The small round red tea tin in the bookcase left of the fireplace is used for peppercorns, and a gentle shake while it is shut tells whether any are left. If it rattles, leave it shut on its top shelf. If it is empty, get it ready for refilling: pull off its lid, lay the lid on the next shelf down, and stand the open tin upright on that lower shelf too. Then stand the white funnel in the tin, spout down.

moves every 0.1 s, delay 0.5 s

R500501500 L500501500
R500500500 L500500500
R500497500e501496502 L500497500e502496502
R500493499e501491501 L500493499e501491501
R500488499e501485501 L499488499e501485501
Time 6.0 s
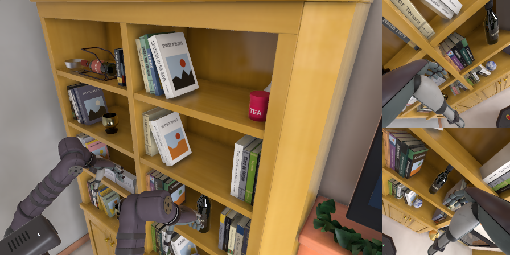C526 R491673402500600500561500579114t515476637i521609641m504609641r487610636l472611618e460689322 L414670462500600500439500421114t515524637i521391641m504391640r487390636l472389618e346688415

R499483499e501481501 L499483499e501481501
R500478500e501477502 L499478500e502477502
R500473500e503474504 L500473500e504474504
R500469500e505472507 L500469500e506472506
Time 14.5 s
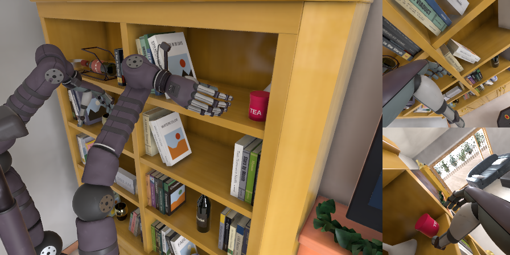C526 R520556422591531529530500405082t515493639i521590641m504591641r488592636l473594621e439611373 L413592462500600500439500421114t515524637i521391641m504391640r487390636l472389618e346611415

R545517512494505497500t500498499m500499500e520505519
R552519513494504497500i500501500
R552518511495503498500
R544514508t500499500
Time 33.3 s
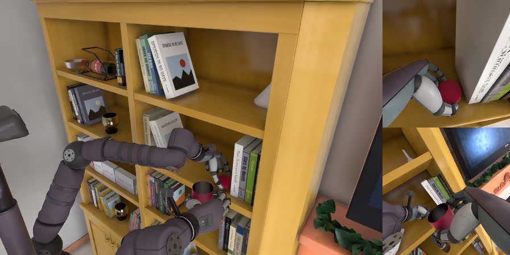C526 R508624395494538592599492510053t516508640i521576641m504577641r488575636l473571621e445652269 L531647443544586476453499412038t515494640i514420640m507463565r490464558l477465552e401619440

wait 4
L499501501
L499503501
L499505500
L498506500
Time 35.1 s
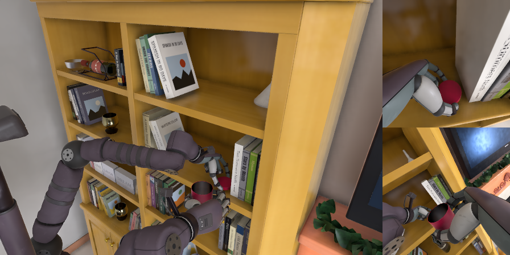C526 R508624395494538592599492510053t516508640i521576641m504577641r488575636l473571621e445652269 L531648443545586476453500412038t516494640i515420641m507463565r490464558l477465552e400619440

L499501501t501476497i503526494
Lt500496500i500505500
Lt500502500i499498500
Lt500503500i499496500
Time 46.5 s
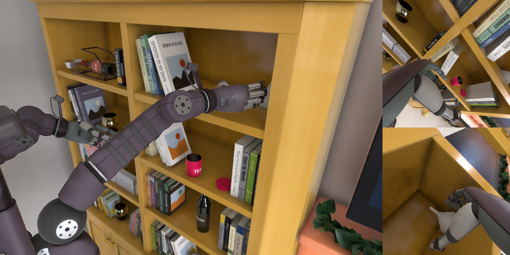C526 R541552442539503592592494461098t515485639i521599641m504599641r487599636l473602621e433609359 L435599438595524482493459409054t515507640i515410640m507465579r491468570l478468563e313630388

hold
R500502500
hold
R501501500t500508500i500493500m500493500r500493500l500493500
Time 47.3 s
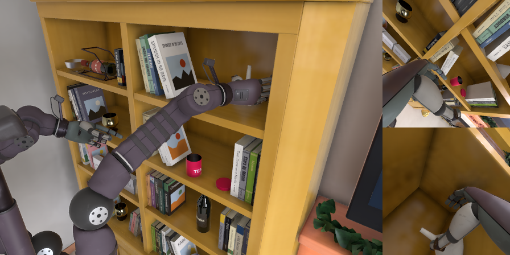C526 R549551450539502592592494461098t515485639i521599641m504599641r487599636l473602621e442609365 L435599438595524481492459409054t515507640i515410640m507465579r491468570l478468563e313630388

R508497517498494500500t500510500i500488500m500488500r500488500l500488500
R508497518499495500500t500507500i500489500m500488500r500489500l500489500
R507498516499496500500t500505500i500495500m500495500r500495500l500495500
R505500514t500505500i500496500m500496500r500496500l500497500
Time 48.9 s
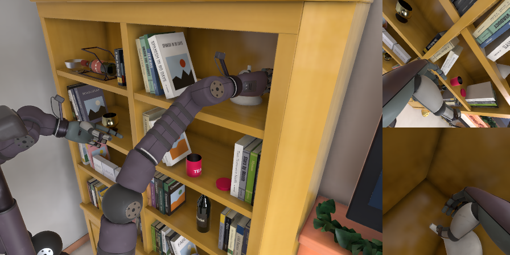C526 R554550464529505596596493471036t515517640i521568641m504568640r487568636l473571621e458611372 L435599438595524481492459409054t515507640i515410640m507465579r491468570l478468563e313630388

hold
R499501498
R498501498
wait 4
R496502499500500501500
R492502499
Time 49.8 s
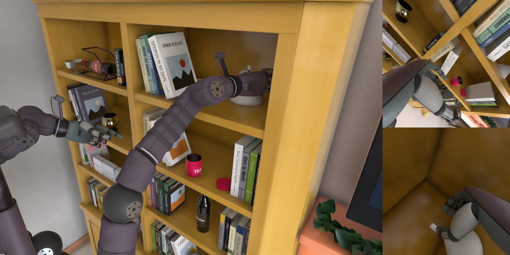C526 R553550464529505596596493471037t515516640i521568641m504568640r487568636l473571621e458611372 L435599438595524481492459409054t515507640i515410640m507465579r491468570l478468563e313630388

R487502502
R485501505
R488501509
R493501511
R498502510
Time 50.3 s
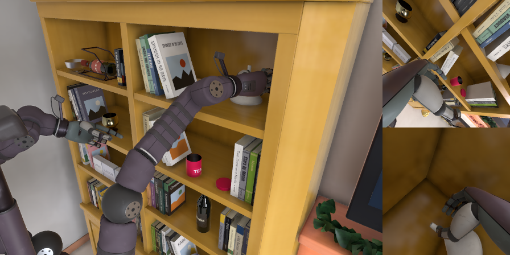C526 R552550464529505596596493472037t515516640i521568641m504568640r487568636l473571621e457611372 L435599438595524481492459409054t515507640i515410640m507465579r491468570l478468563e313630388

R501502508
hold
hold
hold
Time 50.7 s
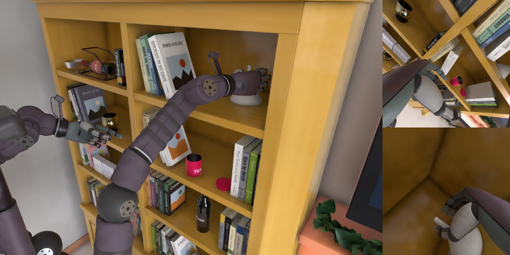C526 R548550466529506596596493471037t515516640i521568641m504568640r487568636l473571621e455611373 L435599438595524481492459409054t515507640i515410640m507465579r491468570l478468563e313630388

hold
R500501500t500505500i500495500m500495500r500495500l500495500
R501501501
R502501501t500505500i500495500m500495500r500495500l500495500
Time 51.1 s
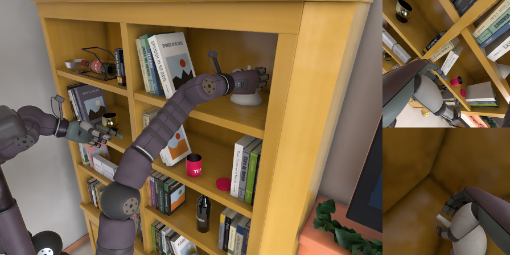C526 R549550469529506596596494471037t515516640i521568641m504568640r487568636l473571621e456612376 L435599438595524481492459409054t515507640i515410640m507465579r491468570l478468563e313630388

Rt500504500i500495500m500495500r500495500l500495500
Rt500504500i500495500m500495500r500495500l500495500
R500502499t500504500i500495500m500495500r500495500l500495500
Rt500504500i500495500m500495500r500495500l500495500
Rt500504500i500495500m500495500r500495500l500495500
Rt500505500i500495500m500495500r500495500l500495500
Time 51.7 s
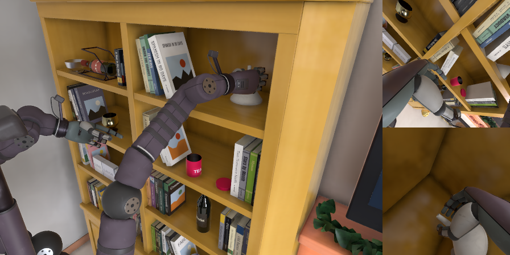C526 R549550469529506596596493472026t515522640i521562641m504562640r487563636l473565621e457612376 L435599438595524481492459409054t515507640i515410640m507465579r491468570l478468563e313630388

Rt500502499i500499499m500499499r500495500l500495500
Rt500508498i500497498m500499499
Rt501513496i499495497m500498498
Rt501514496i499494498r501497499
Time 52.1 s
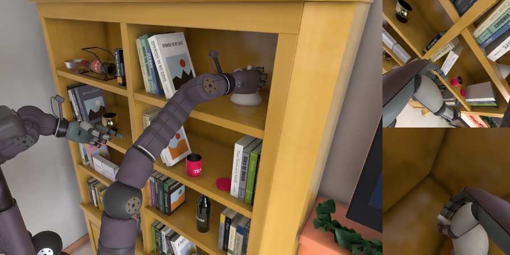C526 R549550470529506596596493471015t515526640i521556641m504556641r487556636l473559621e457612377 L435599438595524481492459409054t515507640i515410640m507465579r491468570l478468563e313630388

Rt501514497i499493498m500497499l500499500
Le499499506
Rt500513497m500496499r500497498 Le495501515
Le492502524
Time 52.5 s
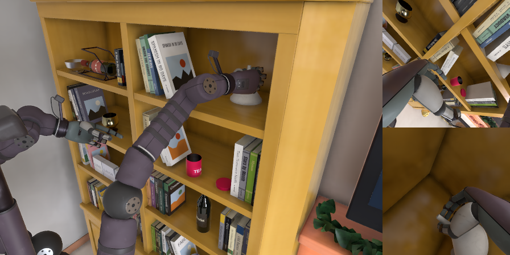C526 R549550470529506596596493471012t515527640i521554640m504554640r487552637l473553621e457612377 L435599438595524481492459409054t515507640i515410640m507465579r491468570l478468563e313630388

Le491503529
Le492503531
Le493503532
Le494504533
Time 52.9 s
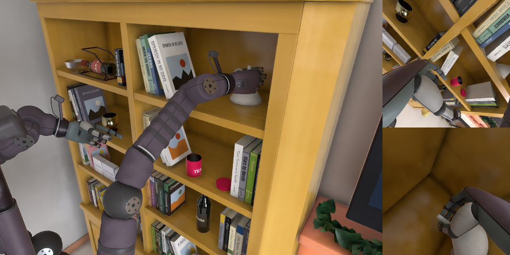C526 R549550470529506596596493472012t516528640i521554641m504554641r487552637l473552621e457612377 L435599438595524481492459409054t515507640i515410640m507465579r491468570l478468563e312631389

Le496504533
Le497504533
Le498504533
Le500503533
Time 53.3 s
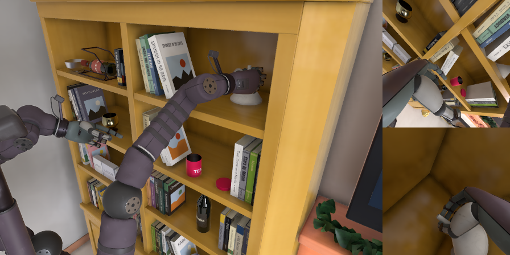C526 R549550470529506596596493472012t515527640i521554641m504554641r487552636l473552621e456612377 L435599438595524481492459409054t515507640i515410640m507465579r491468570l478468563e309632399

Le501504534
Le503504534
R499500498 Lt500494500i500508500e504503531
R497495495 L501500497501499500500t500489500i500512500
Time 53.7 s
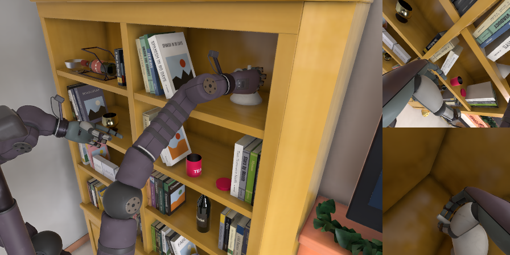C526 R549550470529506596596493472011t515527640i521554641m504554641r487552636l473552621e457612377 L435599438595524481492459409054t515507640i515410640m507465579r491468570l478468563e307634410

R493490490 L503498495503499500500t500489500i500512500
R484487478 L504497493505499501500t500490500i500510500
R474487467 L505496491506499501500t500492500i500505500
R466490458 L505495490507498501500t500502500i500501500
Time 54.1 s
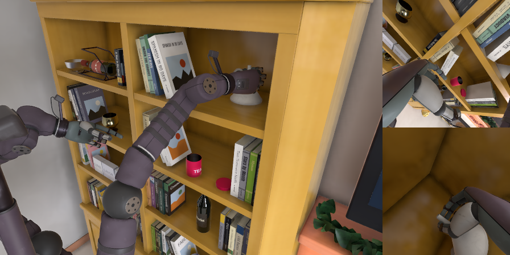C526 R549550470529506596596493472011t515527640i521554641m504554641r487552636l473552621e457612377 L435599438595524481492459409054t515507640i515410640m507465579r491468570l478468563e307635421

R462493452501499502500e459490461 L506494488508497501500t501494500i501511498m500500498r500500498l500500498
R459495449502499504500 L508493487509497501500t500500499i500502500m500500501r500500501l500501500
R457495447504498507500 L509492487510497501500t500497500r500500501l500500501
R455496446505497510500 L510492486510497501500t500493499i500505499m499500500r500499500l500499500e512489498
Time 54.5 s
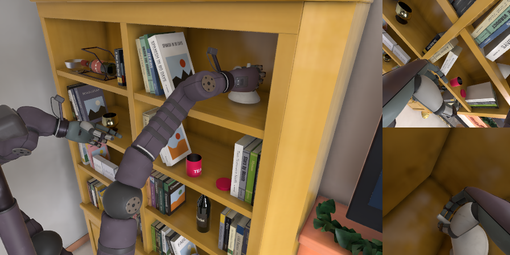C526 R546547466529506596596493471011t515528640i521554641m504554641r487551636l473552621e454610372 L436598437595525483494462408032t515493640i515426640m507465579r491468570l478468563e308634422

R454497446507497513500 L510492485511496502500t499500500i500498500m499500500r500499500l500499500
R455499448508496515500 L510492486511496502500t500501500r500501500
R455501451509495517500 L511492486511496502500r500501500l500501501
R461505458509494518500t499513496r501499500 L510492486511497501500m501500500
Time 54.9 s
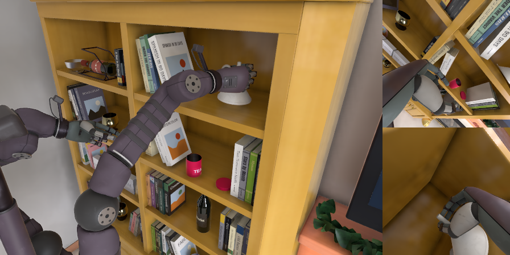C526 R534544451528505596596496472011t515528640i521554641m504554641r487551636l473552621e440607358 L438596434595528488497471404027t515490639i515431640m507465579r491468570l478469562e311631420

R468509466510494520500 L511492486511497501500
R477513476510494520500 L510492486511497501500
R484515483510494521500 L511492487511497501500
R489517489510494521500 L511492487511496501500
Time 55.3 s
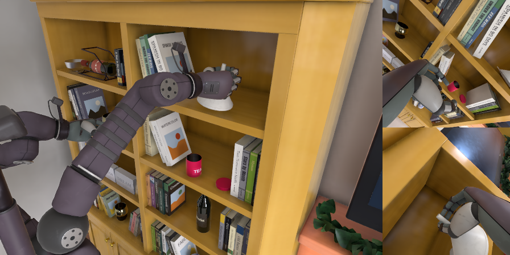C526 R519542433524500597596512476011t515528640i521554641m504554641r487551636l473552621e429608344 L441593430595531496502483402026t515488640i515428640m506465580r491468570l478468562e315628420

R492519493510494521500 L511492487511496502500
R495521496511494521500 L511492487511497502500
R496521498511494521500 L511493487510497502500
R497521499511494521500 L510493487510497501500
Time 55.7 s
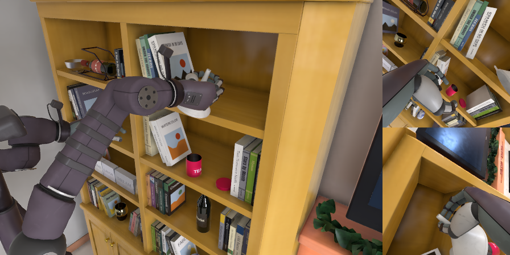C526 R508545421517493598591539487011t515528639i521554641m504554641r488552636l473552621e424610334 L445590426594533504506497400027t515488640i515428640m507465580r491468570l478469563e319624418

R498521500510495520500 L510493487511496501500
R498521500510495520500 L510493487511496501500
R498522500510494520500 L511492487511497502500
R498521500511494521500 L511493487511497502500
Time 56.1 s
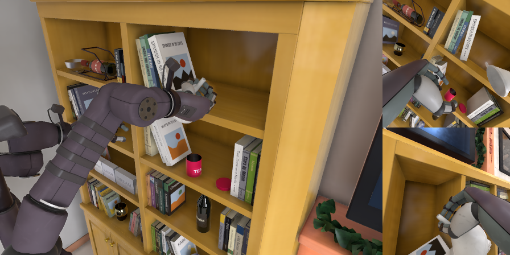C526 R505551419513484598579561499011t515528639i521554641m504554641r488552636l473552621e424611329 L449587422593534513510510401027t515488640i515428640m507465580r491468570l478469563e324620417

R497522500511494521500 L511492487511497502500
R497522501511494521500 L510493487511497501500
R497522501511494520500 L510493487511496501500e524490504
R497521501511494520500 L510493487511497501500e525491504
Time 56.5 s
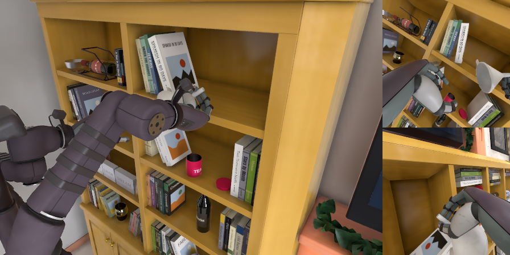C526 R504557419512476596563577512011t515528639i521554641m504554641r488552636l473552621e423613325 L452584418592534521514522403027t515488640i515428640m507465580r491468570l478469563e330617417

R497521501511494520500 L510493487511497501500
R497521500510494521500 L510493487511497501500
R497521500510494521500 L510493487511496502500
R496521500510494521500 L511493487510496502500
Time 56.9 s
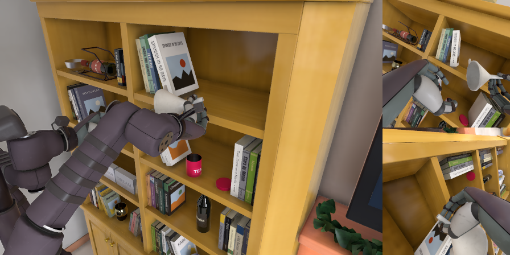C526 R503562419512467594544586524011t515528639i521554641m504554641r488552636l473552621e423614320 L455582414590533527516533407027t515488640i515428640m507465580r491468570l478469563e336614417

R496521501511494520500 L511493487510496502500
R497521501511494520500 L510493487511497501500
R496521501511494520500 L510494488511497501500
R496521501510494521500 L510494489511497501500
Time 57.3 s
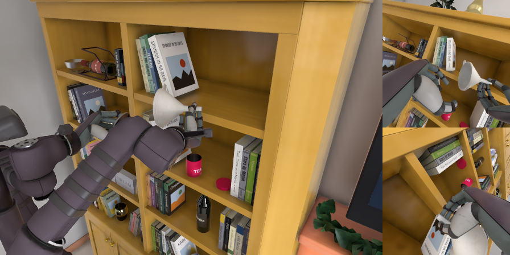C526 R502569419515459590521590538011t515528639i521554641m504554641r488552636l473552621e423616315 L458579410588531535519545413027t515488640i515428640m507465580r491468570l478469563e344611418

R496521501510494520500 L509494489510497501500
R496520501510494520500 L508495490509497501500
R496519501510494519500 L507496491507498501500
R496517501509495517500 L506497493506498501500
